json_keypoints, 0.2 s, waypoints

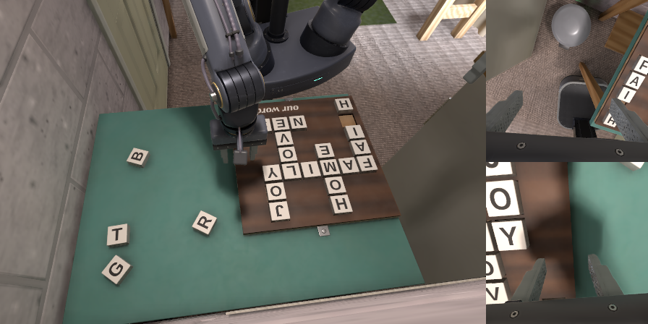R 402 -314 68, 0 1 -100, -26 -97 -1, 53. L 501 200 244, 0 0 -100, 0 -100 0, 110. Base. Camera 697 -434 615, -44 20 -88, 38 92 1
{"right": {"points": [402.7, -314.7, 188.5, 411.8, -278.8, 68.7, 393.1, -349.2, 68.3]}, "left": {"points": [501.0, 200.3, 364.4, 500.8, 135.3, 244.4, 500.8, 265.3, 244.4]}, "base": [0.0, 0.0, 0.000]}

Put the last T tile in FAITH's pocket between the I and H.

{"right": {"points": [415.4, -380.1, 187.7, 425.4, -345.1, 67.7, 406.2, -415.3, 67.7]}, "left": {"points": [501.0, 200.2, 364.4, 500.9, 135.3, 244.4, 500.8, 265.3, 244.4]}, "base": [0.0, 0.1, 0.000]}
